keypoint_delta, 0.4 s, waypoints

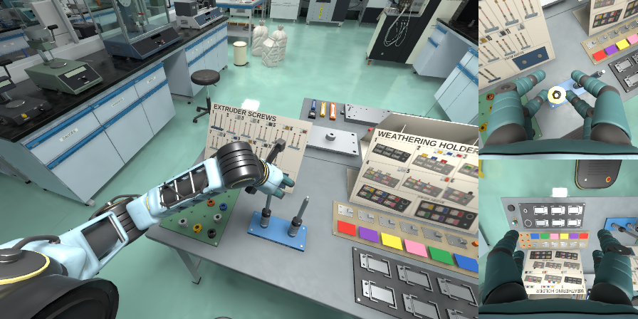R 502 255 72, 0 100 0, -95 0 32, 112, tips 19 -66 131, 19 66 131, -19 66 131, -19 -66 131. L 99 425 331, 46 77 45, 70 0 -72, 37, tips 19 26 131, 19 -26 131, -19 -23 134, -19 18 133. Base. Head 19 46. Camera 687, 0 72 70, 100 0 0

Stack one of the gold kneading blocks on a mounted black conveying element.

R500500500 L491581488517476520508476523t500500500i500500500m500511497r500488496 B500500500
